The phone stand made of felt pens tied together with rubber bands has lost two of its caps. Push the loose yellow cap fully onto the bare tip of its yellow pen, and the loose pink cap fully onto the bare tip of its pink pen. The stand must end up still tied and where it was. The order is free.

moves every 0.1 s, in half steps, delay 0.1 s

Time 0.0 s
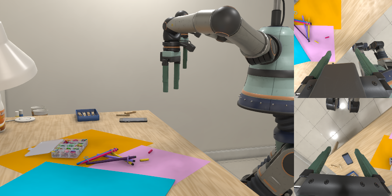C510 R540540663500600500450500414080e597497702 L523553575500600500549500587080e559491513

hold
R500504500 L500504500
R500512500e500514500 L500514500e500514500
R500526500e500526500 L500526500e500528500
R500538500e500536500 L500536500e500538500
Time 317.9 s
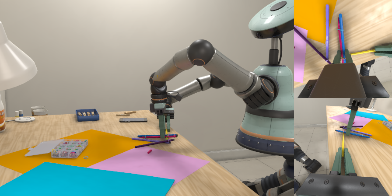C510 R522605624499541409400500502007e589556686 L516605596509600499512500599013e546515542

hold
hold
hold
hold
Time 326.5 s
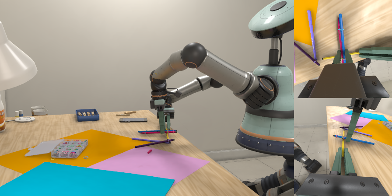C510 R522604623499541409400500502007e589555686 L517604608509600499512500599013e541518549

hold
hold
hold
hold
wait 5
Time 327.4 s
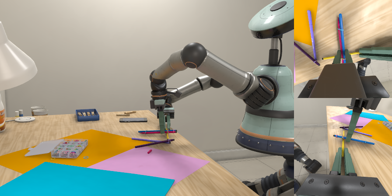C510 R522604623499541409400500502007e589555686 L517604608509600499512500599013e541518549

hold
hold
hold
hold
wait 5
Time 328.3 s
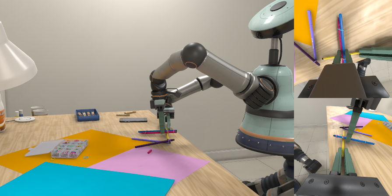C510 R522604623499541409400500502007e589555686 L517604608509600499512500599013e541518549

hold
hold
hold
hold
hold
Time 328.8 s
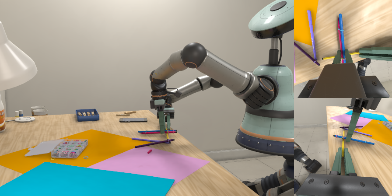C510 R522604623499541409400500502007e589555686 L517604608509600499512500599013e541518549

hold
hold
hold
hold
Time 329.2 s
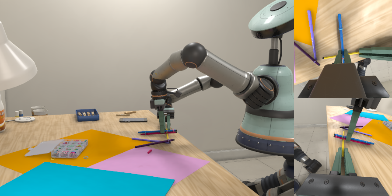C510 R522604623499541409400500502007e589555686 L517604608509600499512500599007e541518549

hold
hold
hold
hold
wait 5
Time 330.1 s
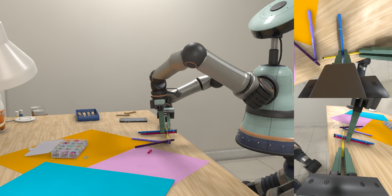C510 R522604623499541409400500502007e589555686 L517604608509600499512500599007e541518549

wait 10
L499500502
L499500506
L499500513500498500500
L498500519500494500500
L498500523500492500500
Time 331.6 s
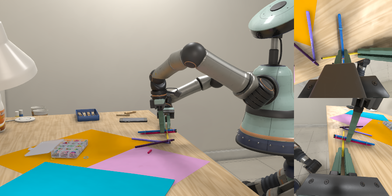C510 R522604623499541409400500502007e589555686 L516604610509600499511500599007e541518551

L495500526500492500500
L492500527500492500500e490510517
L493500525500490500500e490514513
L491500520502490501500e491512511
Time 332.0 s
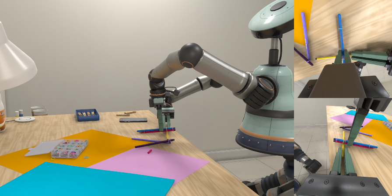C510 R522604623499541409400500502007e589555686 L515604616510600499505501600007e540518556

L490500517502492501500e495506511
L492500514500492500500e497504512
L492500508499494502500
L494500504500496500500
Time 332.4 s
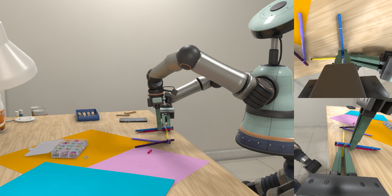C510 R522604623499541409400500502007e589555686 L514604619510600500498500600007e538520558

R500500500 L500500500
L503500497
hold
L501500498
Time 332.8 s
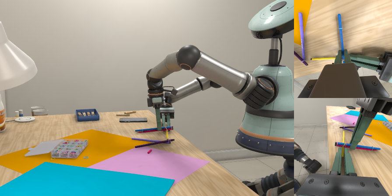C510 R522604623499541409400500502007e589555686 L514604619509600500497500600007e538520558

hold
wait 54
L500500500499500502500
L500500496495500502500
L501500492489500500500
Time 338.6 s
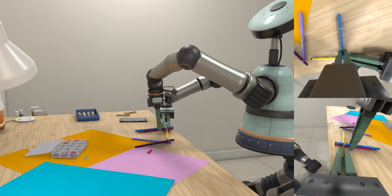C510 R522604623499541409400500502007e589555686 L514604619509600500497500600007e538520558

L500500491485502500500e495504522
L498500490483502499500e490512522
L500502491481502498500e487522519
L499502493482502501500e485530515
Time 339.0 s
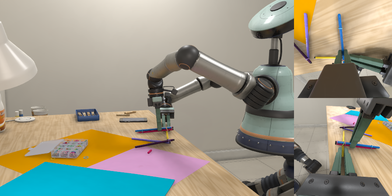C510 R522604623499541409400500502007e589555686 L514604617509599490498511599007e537521562

L500500496488502501500
L499500497496500500519
hold
hold
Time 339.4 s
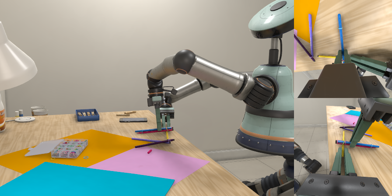C510 R522604623499541409400500502007e589555686 L514604616509598481499519598008e535524564

hold
hold
L501498503
L500498504e496508498
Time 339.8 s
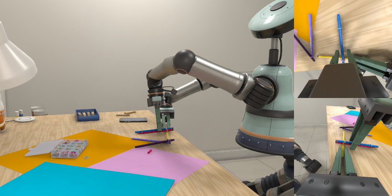C510 R522604623499541409400500502007e589555686 L514604616509598481499519598026e535524564

L500500504
L499500502503500499500
L499488502511500500500
L500476500519498502500
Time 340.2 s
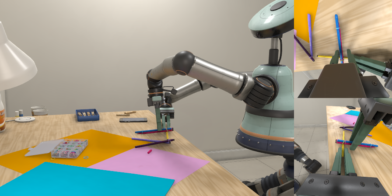C510 R522604623499541409400500502007e589555686 L514604616510598481499519598026e535526564

L501470498523498502500
L500470500524498500500
L500482500515498500500
hold
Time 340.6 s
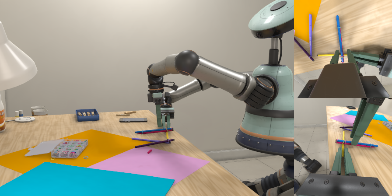C510 R522604623499541409400500502007e589555686 L514598616509600497497503600026e537525554

hold
L500500500
L500502500
L500514500
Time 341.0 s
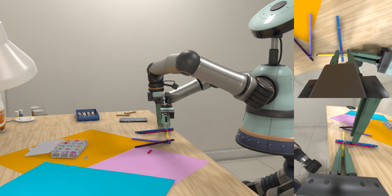C510 R522604623499541409400500502007e589555686 L514597616509600500497500600026e537525552

L501526498
L501528498
L499522502
L500512504
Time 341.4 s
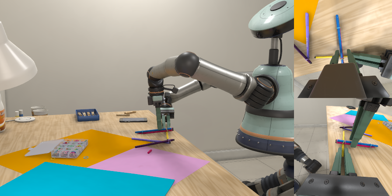C510 R522604623499541409400500502007e589555686 L514602616509600500497501600026e536526552

L499506506
L499502508
L500500509
L500500509
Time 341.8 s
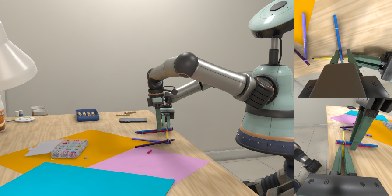C510 R522604623499541409400500502007e589555686 L514603618509600500497501600026e536526554

L500500509
L500500511
L500500511
hold
